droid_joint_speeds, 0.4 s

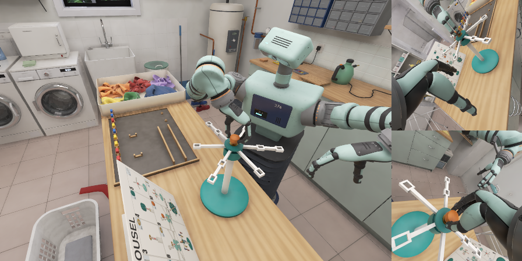R joints 107 25 -38 56 145 -121 3, 522 42 297, 0 -1 -100, -19 98 -1, 23, tips 11 20 105, 18 56 106, 3 55 105. L joints -56 134 91 75 163 -96 -9, 503 296 308, 1 1 -100, -47 88 0, 81, tips 13 10 103, 18 -89 104, 3 -90 105. Torso joints 204. Base. Camera 935 231 647, -61 -51 -60, -66 75 2

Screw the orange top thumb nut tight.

[0.10, 0.43, -0.48, 1.00, -1.08, 0.76, 2.05, 0.90, -0.001, 0.001, -0.003, 0.000, 0.000, 0.000, 0.000, 0.000, 0.000, 0.00, -0.01, 0.00, 0.00, 0.01, -0.01, 0.00, 0.00, 0.000, 0.000, 0.000, 0.000, 0.000, 0.000, 0.000, 0.000, 0.000, -0.002, 0.000, 0.000, 0.000]
